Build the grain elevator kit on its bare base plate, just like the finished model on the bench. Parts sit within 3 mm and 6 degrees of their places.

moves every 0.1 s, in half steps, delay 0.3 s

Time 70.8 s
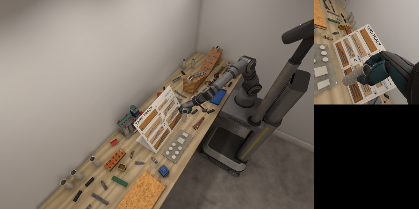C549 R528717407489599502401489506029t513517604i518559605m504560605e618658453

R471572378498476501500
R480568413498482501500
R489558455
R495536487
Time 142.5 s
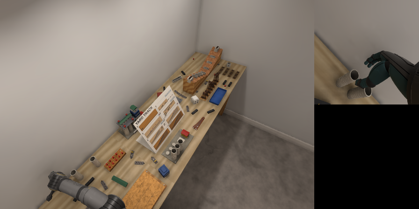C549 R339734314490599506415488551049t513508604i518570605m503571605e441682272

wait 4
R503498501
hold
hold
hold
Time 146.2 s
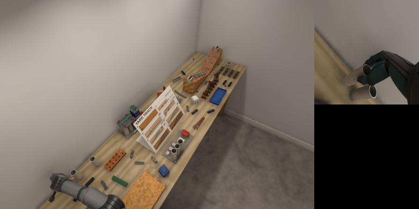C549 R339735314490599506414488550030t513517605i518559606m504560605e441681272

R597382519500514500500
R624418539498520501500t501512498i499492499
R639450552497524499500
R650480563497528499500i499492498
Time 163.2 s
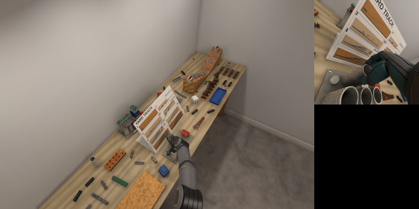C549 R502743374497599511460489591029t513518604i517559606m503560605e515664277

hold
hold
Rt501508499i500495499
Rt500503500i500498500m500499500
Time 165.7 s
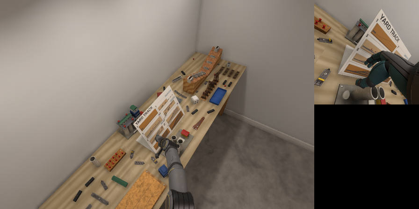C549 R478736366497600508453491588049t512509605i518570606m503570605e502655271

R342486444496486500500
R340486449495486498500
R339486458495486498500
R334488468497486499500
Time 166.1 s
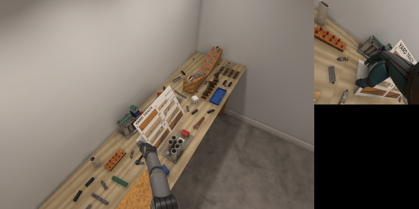C549 R451733355498600506446494584049t512509605i518570606m503570605e491651267

R332490480497488499500
R329492489497488499500
R328492498497488499500
R331494504497488499500
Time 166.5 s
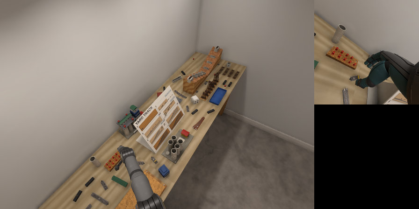C549 R423731348498600503439497579049t512509605i518570606m503570605e479653269

R334494507497490499500
R343498508497490499500
R385516507
R431532505
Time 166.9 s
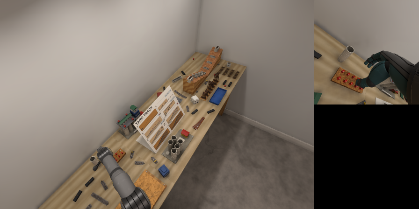C549 R394730348500600501433499575049t512509605i518570606m503570605e463664276

R473530502501498502500
R492516501
hold
hold
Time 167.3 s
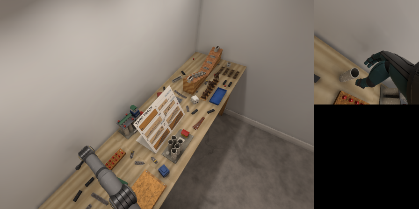C549 R375733349501600500431501572049t512509605i518570606m503570605e452676280

hold
hold
hold
R503498501
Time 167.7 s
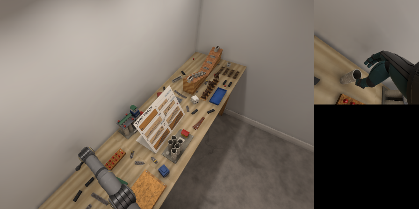C549 R374734349500600500430500572049t512509605i518570606m503570605e452676280

hold
R503498501
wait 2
R501512502
R501526502
R501546502500498500500
R501558502t501503500i500498500m501497500
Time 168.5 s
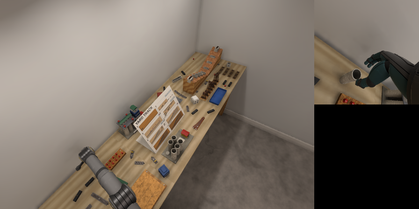C549 R374734349500600500430500572049t512509605i518570606m503570605e452676281

R501556502t501505500i500496500m501495500
R500546500m500495500
R500526500t500505500i500495500m500495500
Rt500504500i500495500m500495500
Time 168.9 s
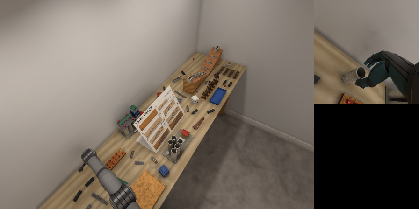C549 R374743349500600500430500571045t513511605i518569606m504568605e452678282

Rt500504500i500494500m500495500
Rt500504500i500493500m500495500
Rt500504500i500493500m500495500
Rt500499500i500499500m500497500
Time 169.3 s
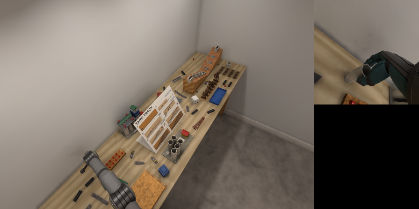C549 R374747349500600500430500571034t513516605i518563606m504562605e451679282

Rt500505499i500496499m500499499
R500496500t500510498i500494498m500499499
R500480500t501512498
R500460496m500498499
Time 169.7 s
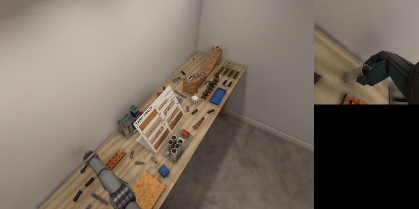C549 R374747349500600500430500571031t513515605i518560606m504559606e451679282

R501438468500496500500i499493498m500497499
R498428432500492500500m500496499
R498434392500488500500
R496450365500486500500
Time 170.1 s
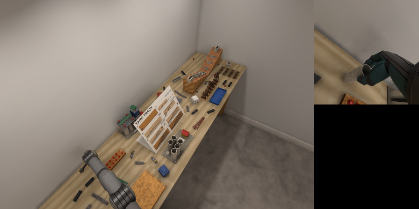C549 R374741348500600500429500571030t513517604i518560605m503560605e452677281

R495464350498484501500t501511498i500492499
R495468346497482499500t501512498
R496470348497482499500
R496468348499482498500i500491498
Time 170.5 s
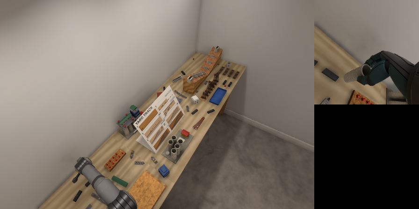C549 R373732327499600501424499565029t513517605i517560605m503559605e457662269

R496470348499482498500
R495468346500482500500
R493470346500482500500
R494468348498482501500
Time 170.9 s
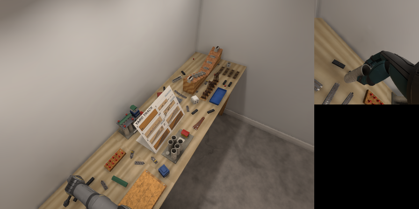C549 R372726300500600500417500556029t513517605i518559606m503559605e463654257

R496470348497482499500
R496470348497482499500
R499470349499482498500
R502470347500482500500
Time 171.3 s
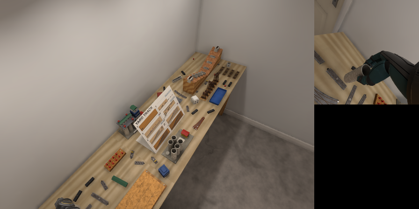C549 R371721273499600500412499547029t513517605i518559606m503559605e469649247

R509470349500482500500
R513470348500480500500
R518472350499480498500
R520472349498478501500
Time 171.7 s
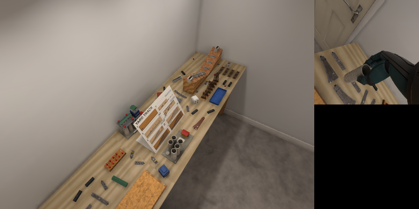C549 R371716246500600500407500537029t513517605i518559606m503559605e472648241

R523474352498480501500
R523474363498480501500
R520480390499484498500
R515484422499488498500
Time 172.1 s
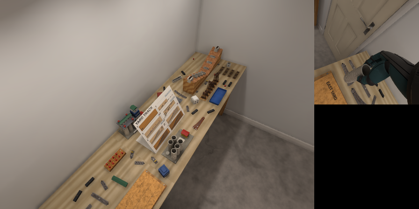C549 R375711220499600500403499526029t513517605i518559606m503559605e474647238

R508492459
hold
R501498497
hold
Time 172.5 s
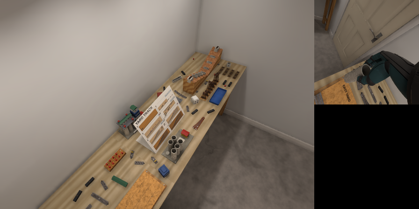C549 R378708204500600500402500518029t513517605i518559606m503559605e473648236

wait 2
R500500504
B500499500
B500495500
B500490500
B500485500
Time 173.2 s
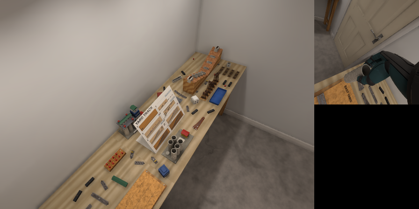C549 R378708203500600500402500518029t513517605i518559606m503559605e473648236

B500480500
B500475500
B500470500
B500465500
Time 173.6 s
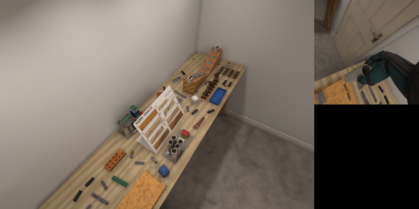C549 R380708207500600500402500518029t513517605i518559606m503559605e477648240

B500460500
B500455500
B500451500
B500447500
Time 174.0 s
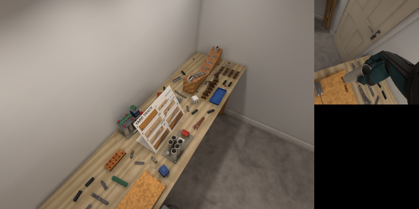C549 R388708217500600500402500518029t513517605i518559606m503559605e485648251

B500444500
B500440500
B500436500
B500433500
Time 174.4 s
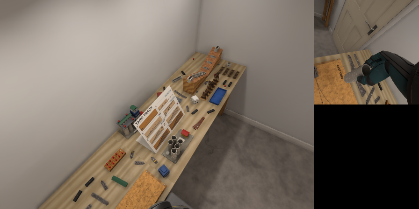C549 R400708234500600500402500518029t513517605i518559606m503559605e498648269

B500431500
B500429500
B500426501
B500424501
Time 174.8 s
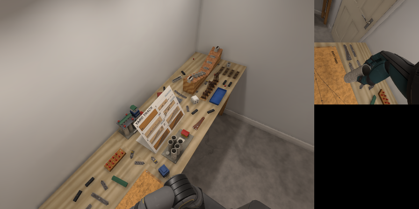C549 R416708255500600500402500518029t513517605i518559606m503559605e514648290

B500423500
B500422500
B500421500
B500421500
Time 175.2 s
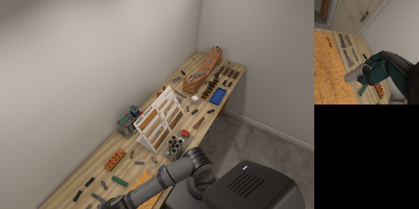C549 R434708279500600500402500518029t513517605i518559606m503559605e532648315

B500421500
B500421500
B500422500
B500423500
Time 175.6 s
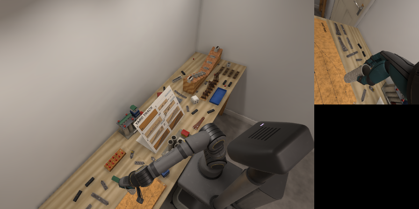C549 R454708306500600500402500518029t513517605i518559606m503559605e551648342

B500424500
B500426500
B500429500
B500431500
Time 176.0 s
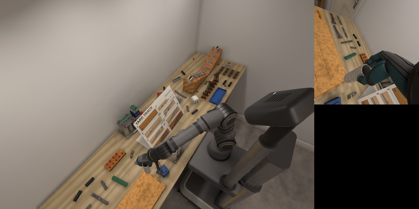C549 R473708331500600500402500518029t513517605i518559606m503559605e570648367

B500433500
B500436501
B500440501
B500443500
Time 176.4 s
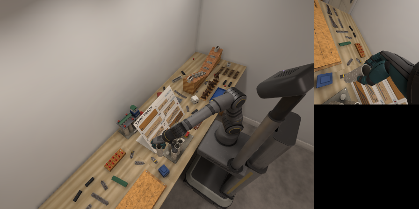C549 R490708355500600500402500518029t513517605i518559606m503559605e588648391

B500447500
B501451500
B501456500
B500460500
